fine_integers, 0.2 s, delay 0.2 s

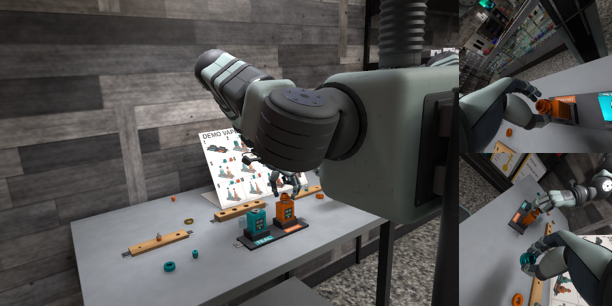R 415 -237 125, 1 0 -100, 24 97 0, 19, tips 13 22 104, 20 52 106, 5 54 105, -8 36 47. L 404 -49 108, -1 0 -100, 76 65 -1, 35, tips 12 -15 104, 20 -63 106, 5 -63 105, -8 -34 55. Base. Camera -240 497 451, 85 -48 -24, -50 -86 -7
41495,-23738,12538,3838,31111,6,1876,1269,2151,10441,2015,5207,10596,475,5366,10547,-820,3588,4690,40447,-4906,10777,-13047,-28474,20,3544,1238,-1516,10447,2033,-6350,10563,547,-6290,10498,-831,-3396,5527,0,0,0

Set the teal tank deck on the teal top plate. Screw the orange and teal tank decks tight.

41173,-13290,14451,1574,31343,12,407,1375,3291,10169,1928,4495,10331,534,4666,10273,-818,3592,4682,40544,-2070,16143,-11595,-29074,7,3554,1220,-1522,10446,2031,-6324,10562,550,-6283,10501,-829,-3371,5510,11,4,-2
